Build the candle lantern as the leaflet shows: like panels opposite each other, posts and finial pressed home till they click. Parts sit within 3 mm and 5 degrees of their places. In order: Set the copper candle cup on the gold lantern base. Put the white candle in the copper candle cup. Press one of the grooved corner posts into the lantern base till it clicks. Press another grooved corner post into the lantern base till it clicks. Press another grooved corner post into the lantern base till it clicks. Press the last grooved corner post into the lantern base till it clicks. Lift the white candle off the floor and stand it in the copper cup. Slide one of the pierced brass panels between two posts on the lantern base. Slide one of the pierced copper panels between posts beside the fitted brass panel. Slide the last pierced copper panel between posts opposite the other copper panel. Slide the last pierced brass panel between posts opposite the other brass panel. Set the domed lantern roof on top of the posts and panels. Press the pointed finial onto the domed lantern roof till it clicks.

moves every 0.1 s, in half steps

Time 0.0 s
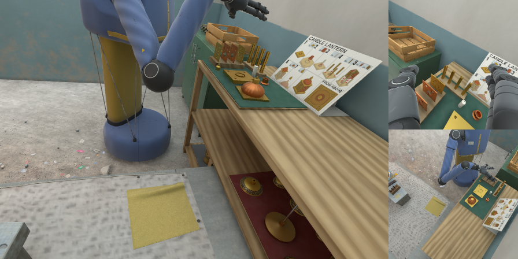C536 R570522538569535563572478434153t500408677i515590678m485590678e474574426

R497498499t500501500i500499500m500499500
R503502497489494494500t500509500i500491500m500491500e490484483
R512510492471486485500t500512500i500488500m500488500e480446452
R517514485455476474500t500511500i500489500m500489500e477418436
R518518481443470467500t500509499i500490499m500490499e492428453
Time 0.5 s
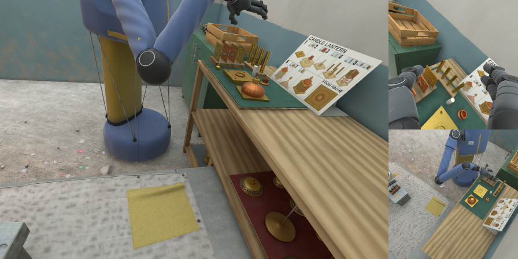C536 R573525535567541562574453452134t500421677i515577679m485577679e471563418

R520520477436468466500t500507499i500489499m500489499e512450477
R519520480435468464500t500506500i500489500m500489500e520458491
R520520480436468466500t500506500i500488500m500488500
R520518480437468467500t500507500i500488500m500488500
R521518479439466468500t500508500i500488500m500488500e508434479
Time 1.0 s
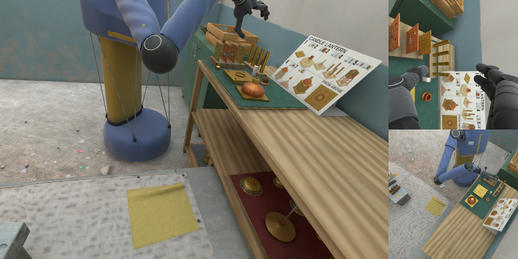C536 R579531530565553554560420507109t500430677i515561678m485561678e476550413

R519520480440462470500t500508500i500488500m500488500e502432475
R520518476441458472500t500509500i500488500m500488500e510450489
R521520479441454476500t500509500i500488500m500488500e524462500
R521520479441454476500t500509500i500488500m500488500e528460505
R521520479438454475500t500509500i500495500m500495500
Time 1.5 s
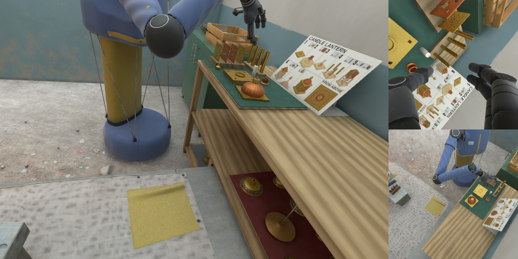C536 R586538523559566546518434573076t500444677i515542678m485542678e479535410

R521520479438452475500t500510500i500495500m500495500
R521520479440452475500t500512500i500496500m500496500
R521520479441450476500t500512500
R521522479443446482500t500501500
R522520481446442487500t500504499i500494499m500494499
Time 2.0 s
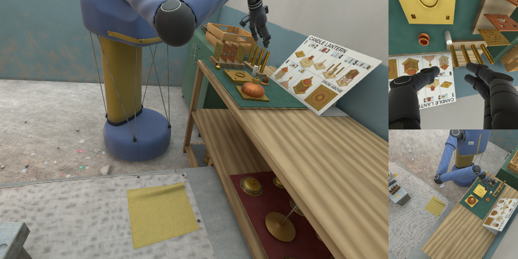C536 R591544518555575536470478593058t500458677i515538678m485538678e486526411

R523520478448442487500t500501500i500499500m500499500
R523520478448440486500t500507499i500497499m500497499
R521520479446442487500t500502500i500502500m500502500
R522520481446440487500t500502500e527452512
R521522479449440488500e526446513
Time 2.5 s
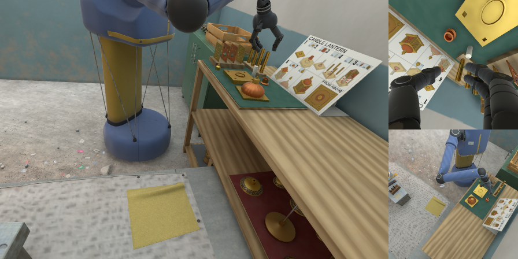C536 R599551511547585524421528555053t500461676i515537678m485537678e493515414

R520520477450438492500e523452512
R521520479454434497500e528456518
R524520480456432500500e529454520
R523522478456432500500e532450523
R520520480458434499500e529452524
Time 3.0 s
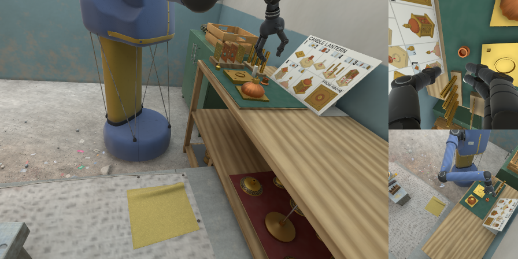C536 R605558505537592513409539484053t500461676i515537678m485537678e499501418

R518522485459436501500e526434523
R514526487461438502500e526418528
R513526490461436502500e524398533
R509534491463434506500e524384542
R507540492466432507500e525376555
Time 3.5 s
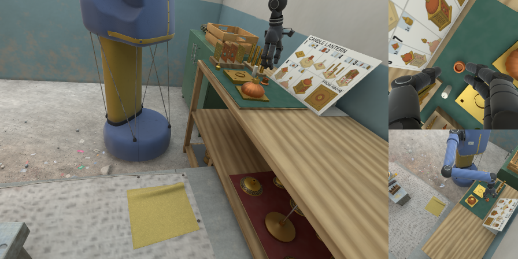C536 R609566502530595501434522428053t500461676i515537678m485537678e505475426

R504542494467432510500e533418558
R501540497472438511500e536466550
R500536500478450510500e533494538
R497526499484466507500
R496514502488480503500
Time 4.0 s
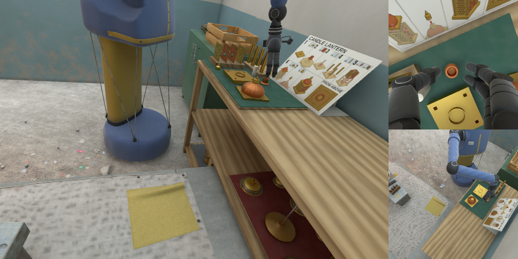C536 R610576501523597492477497403054t500461676i515537678m485537678e512462437

R496504502496490500500
hold
R497498499
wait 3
R496496500
hold
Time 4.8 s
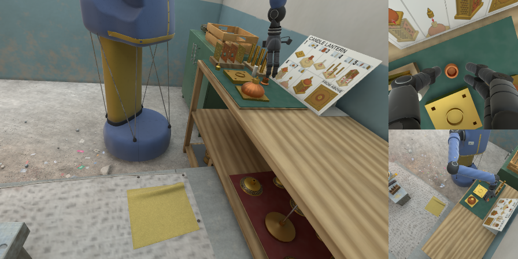C536 R610577501524597491482495402054t500461676i515537678m485537678e512462438

hold
R496500500
R494506501t500504500i500496500m500496500
R492514502501500502500
R492524502t500504500i500496500m500496500
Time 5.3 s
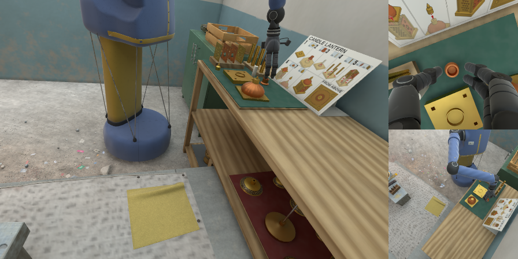C536 R609579501523597491482495402047t500464676i515534678m485534678e513463438

R494528501t500501500i500500501m500500501
R496528500t500504500i500498500m500498500
R496524500t500502500i500498500m500498500
R496518500t500503499i500497499m500497499
R497510499t500500501i500498500m500498500
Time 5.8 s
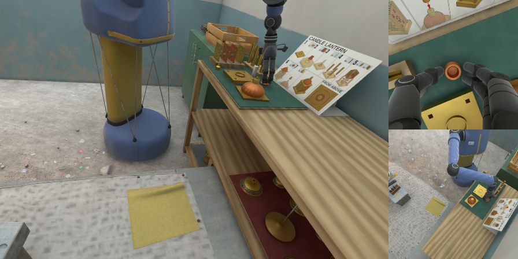C536 R608586501523597491482495402041t500468676i515532678m485532678e514468438

R498504501t500504500i500498500m500498500
Rt500507498i500495499m500495499
Rt500499500i500500501m500500501
hold
Rt500501502i500498501m500498501
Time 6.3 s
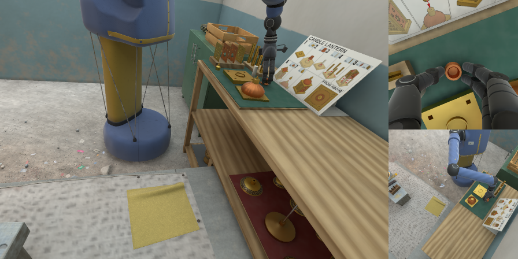C536 R608586502523597491482495402040t500469676i515530678m485530678e514468438

Rt500504501i500495500m500495500
R497498499t500505500i500494500m500494500
Rt500506500i500494500m500494500
Rt500501500i500494500m500494500
Ri500494500m500494500
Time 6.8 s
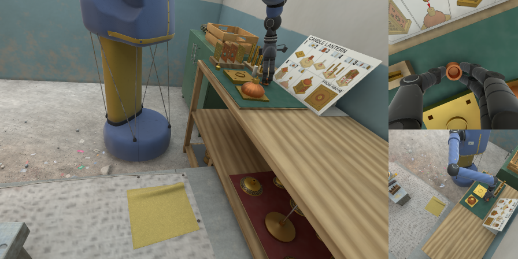C536 R608586502523597491482495402027t500473677i515522679m485522679e514468438

Rt500502499i500499499m500499499
Rt500508498i500497499m500497499
Rt500513496i500494497m500494497
R497498499t500514495i500491497m500491497
R497494499
R497476499i500490497
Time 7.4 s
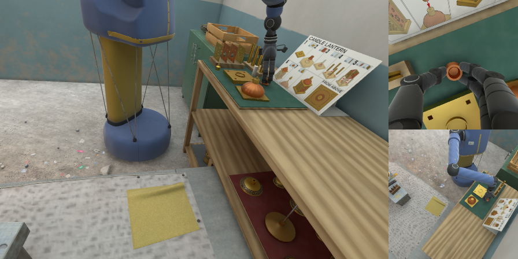C536 R608586502523597491482495402024t500476676i515522678m485522678e514468438

R491458500t500512496m500490497
R461452502
R427454505499500503500
R405464504e463470473
R397474505e459444482
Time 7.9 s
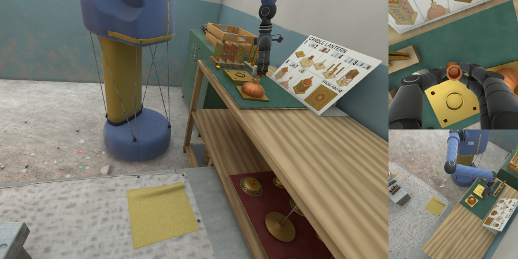C536 R598576502522597491482495402024t500476676i515522678m485522678e507460433

R397478505502500504500e460448485
R408480505e465470481
R428500502
R450518501
R471524500
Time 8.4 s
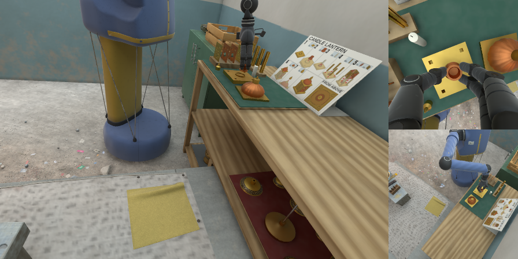C536 R575574503522597491482495402023t500476676i515522678m485522678e498453428

R487518500
R494510501499500503500
hold
hold
hold
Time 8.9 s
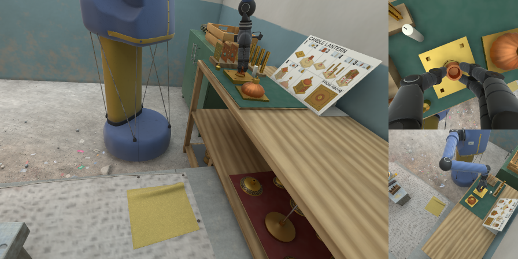C536 R573577503520598491482494402023t500476676i515522678m485522678e499454428

R499500503
R500502504
R497502503499500498500
R496502502
R498506501
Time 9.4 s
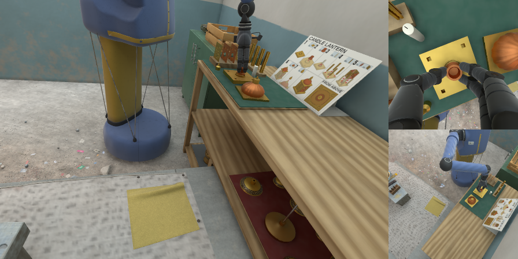C536 R573578504521597490482494402023t500476676i515522678m485522678e500455428

R498508501
R497510499
R497508499
hold
hold
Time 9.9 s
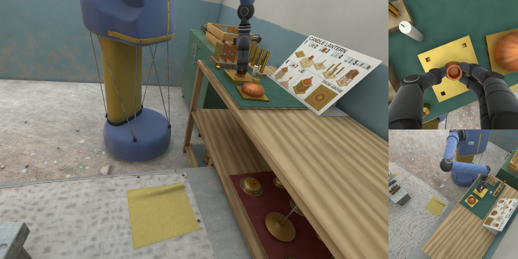C536 R573581504521597490482494402023t500476676i515522678m485522678e500456428

hold
Rt500506498i500495498m500495498
R497494499t500501500i500499500m500499500
R497478499t500498500i500502500m500502500
R501460502499500498500t500497500i500503500m500503500
R517450519500498496500t500497500i500504500m500504500
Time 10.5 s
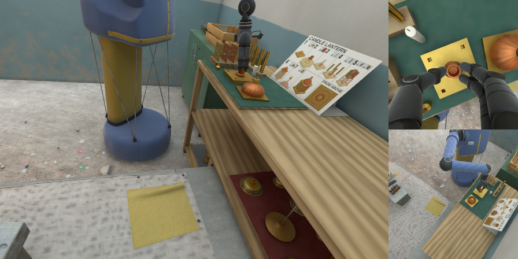C536 R574575505522597490482494402029t500473677i515525678m485524678e499454428

R538452535499494494500t500493500i500508500m500508500e521476532
R557468549499492492500t500494500e539484548
R569482559498492490500m500505500
R568490557498494490500
R561492551499494492500
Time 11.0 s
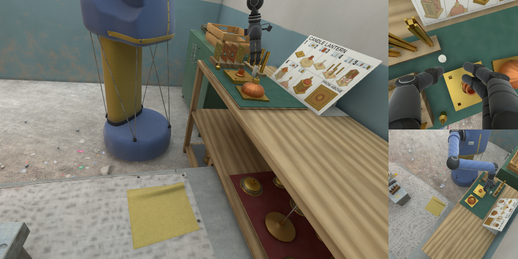C536 R589569517528595490487494401042t500467677i515532678m485532678e509449440

R547496540500494491500
R536502530501494493500
R519508518500496496500
R505512506
R498508501
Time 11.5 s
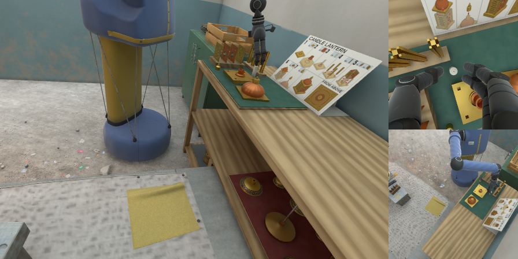C536 R598571524532594491491494401043t500467677i515532678m485532678e515451446

hold
hold
hold
R497512499499500498500t500505500i500494500m500494500
R497526499
R496536500t500505500m500494500
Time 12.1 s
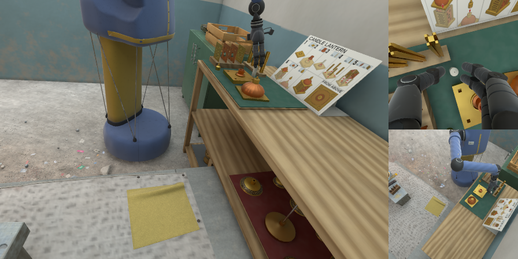C536 R598575525533594491491494401034t500471677i515527678m485527678e516454446

R497538499i500499500m500499500
R497532499t500504499i500497499m500497499
R497520499t500503500i500497500m500497500e507516501
R496508500t500503499i500497499m500497499
Rt500505499i500496499m500496499
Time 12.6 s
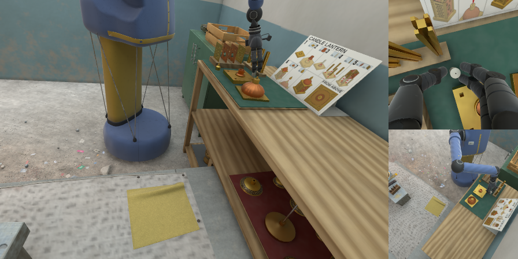C536 R598581524533594491491494401026t500475676i515524678m485523678e518458447

R497498499t500501500i500499500m500499500
Rt500503500i500498500m500498500
Rt500498501i500501501m500501501
hold
Rt500504500i500496500m500496500
Ri500495500m500495500
Rt500505500i500495500m500495500
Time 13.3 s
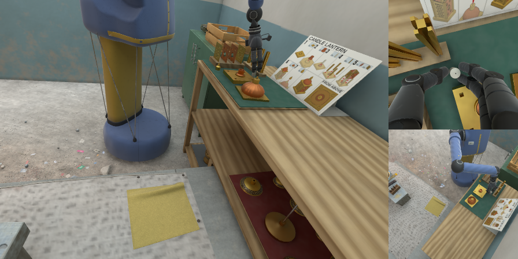C536 R598581524533594491491494401018t500480676i515520678m485520678e518458446

Rt500504500i500495500m500495500
Rt500499500i500495500m500498500
Ri500495500m500500499
Rt500503499i500499499m500498499
Rt500507498i500499499m500496499
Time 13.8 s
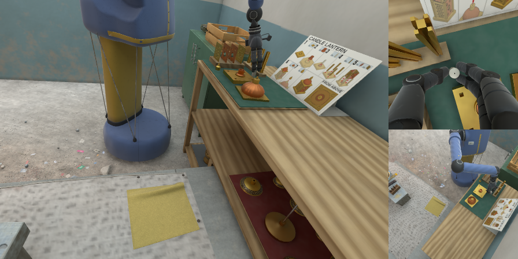C536 R598581524533594491491494401014t500480677i515515678m485517678e518458446

Rt500508498i500499499m500495499
Rt500506498i500497499
R498488501
R498468501i500496498
R484452490499500503500
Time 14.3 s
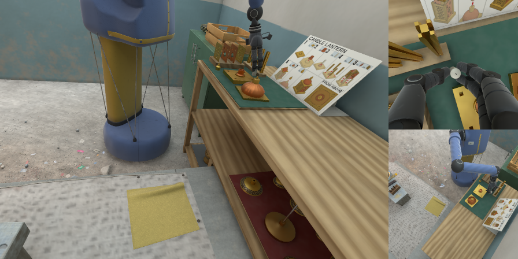C536 R598580524533594491491494401012t500483676i515517678m485517678e517456447

R461444472m500494498
R442448454498500505500t500506498
R432452443497500508500i500496499
R429458445495500509500t500507498i500495499m500493498e449470462
R431460446497500508500e446468463
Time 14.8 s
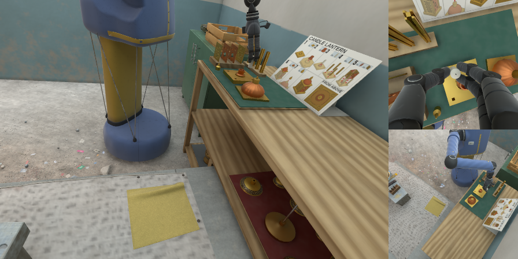C536 R584565513529595489491491401012t500483676i515516678m485517678e504446437

R443476456497500508500
R456500465m500493497
R472516478497502503500
R486520489
R494514496499500503500
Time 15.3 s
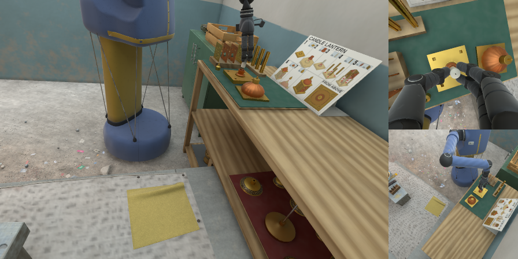C536 R574565505526596487491489401011t500483677i515516678m485517678e497444431

hold
hold
hold
R495502498505500496500
R494506496507500492500
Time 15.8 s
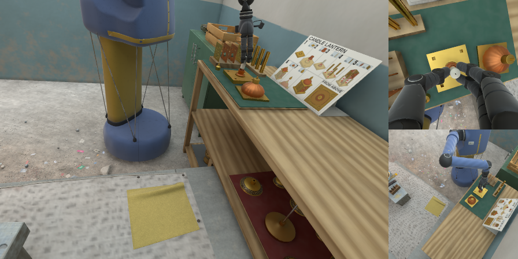C536 R574566505526596488491490401011t500483677i515516678m485516678e496445430

R493506494507500492500
R497504497507500492500
R495506498
R496512500
R498520501
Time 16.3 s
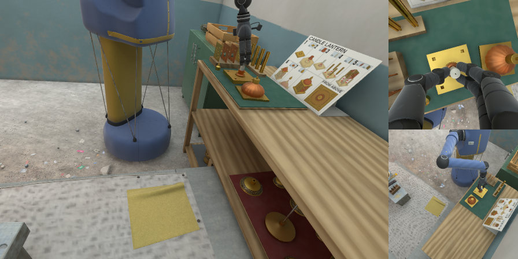C536 R573569504530595492491495401011t500483677i515516678m485516678e493450425

R498524501
R497524499
R497518499
hold
hold
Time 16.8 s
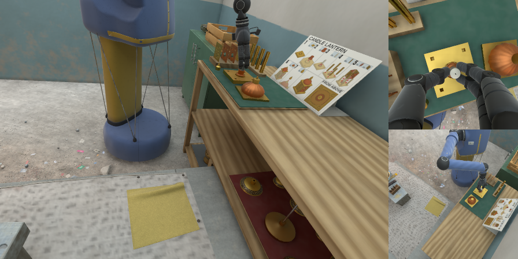C536 R573574504530595492491495401011t500483677i515516678m485516678e494453424

Rt500505498i500497499m500495498
R498496501t500502499i500499499m500498499
R498476501t500499500i500501500m500501500
R498454501500502500500t500498500i500502500m500502500e493472508
R505434506499512503500t500497500i500503500m500503500
R519430518498524505500t500496500i500505500m500504500e525432559
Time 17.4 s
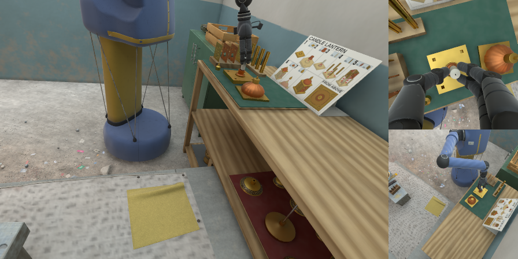C536 R573567504530595492489495401015t500481677i515518678m485518678e493447427

R539446533496530506500t500489500i500512500m500511500e550424591
R557462542494532505500i500510500e570448605
R568472548493532503500e582478608
R574474552493534503500m500503500e585490613
R579470557493536503500
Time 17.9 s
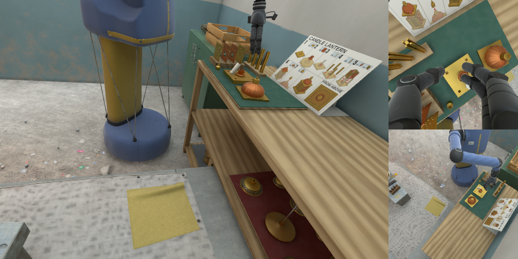C536 R587556514521596480462489408037t500470677i515529678m485529678e510433454

R577472557493538503500
R574472556493536503500e568488638
R571474554493534503500e556480646
R559484543492530502500e549494632
R545506532492528502500e542508615
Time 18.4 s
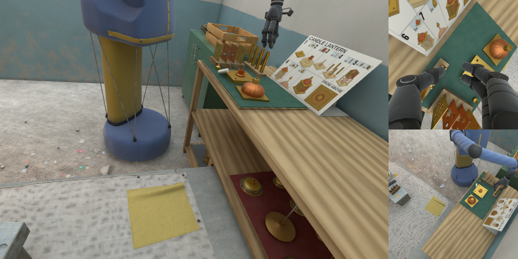C536 R608549529508595469434482427038t500469677i515529678m485529678e526429489

R529518520494522501500e532514589
R512520508497512499500e519510555
R500514500499504498500e511506528
hold
R496498500499500498500
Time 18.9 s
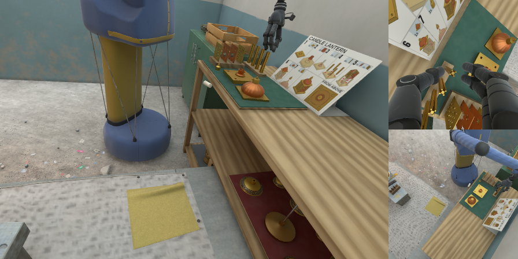C536 R613553533502593465425478437038t500469677i515529678m485529678e529429502

hold
hold
hold
hold
hold
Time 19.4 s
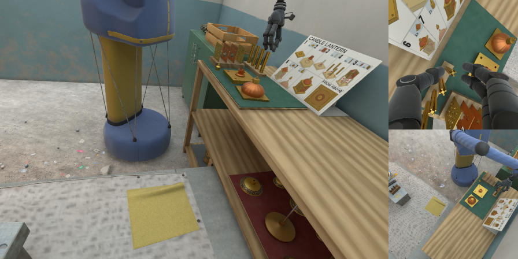C536 R613553533503593464425478438038t500469677i515529678m485529678e529429502

hold
hold
hold
hold
hold
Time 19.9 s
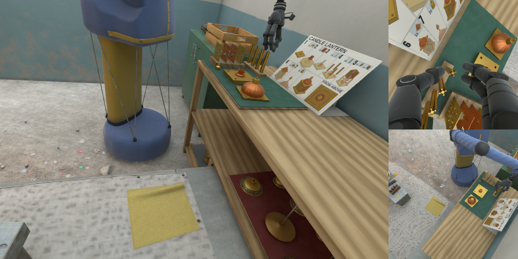C536 R613553533503593464425478438038t500469677i515529678m485529678e529429502

hold
hold
hold
hold
hold
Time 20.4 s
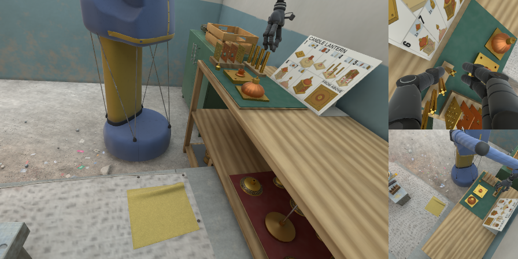C536 R613553533503593464425478438038t500469677i515529678m485529678e529429502

hold
hold
hold
hold
hold
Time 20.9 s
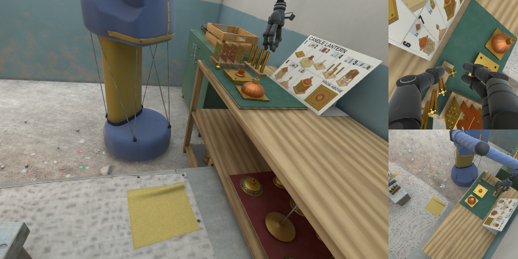C536 R613553533503593464425478438038t500469677i515529678m485529678e529429502

hold
hold
hold
hold
hold
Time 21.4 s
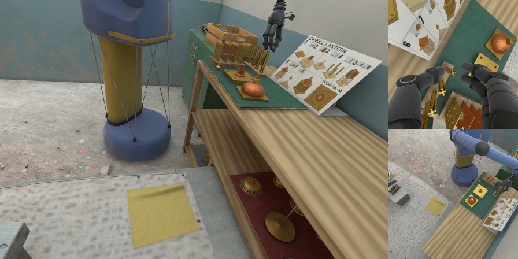C536 R613553533503593464425478438038t500469677i515529678m485529678e529429502

hold
hold
hold
hold
hold
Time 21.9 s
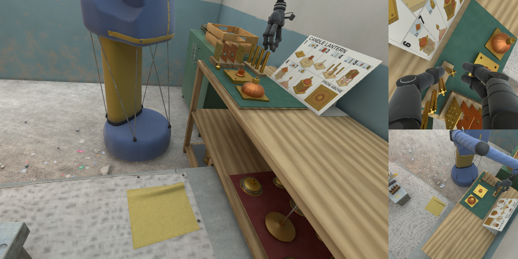C536 R613553533503593464425478438038t500469677i515529678m485529678e529429502

hold
R497512499t500505500i500495500m500495500e507506516
R498528496e507504525
R498538496t500505500i500495500e513516518
R497538499t500505500i500495500m500495500e516528506
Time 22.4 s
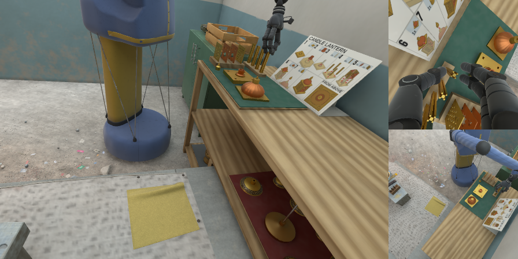C536 R614558532503593464425478438029t500474677i515525678m485525678e530429505

R497532499t500505500i500495500m500495500e516528501
R497522499t500505500i500495500m500495500
R497510499t500505500i500495500m500495500
Rt500505500i500495500m500495500
Rt500505500i500495500m500495500
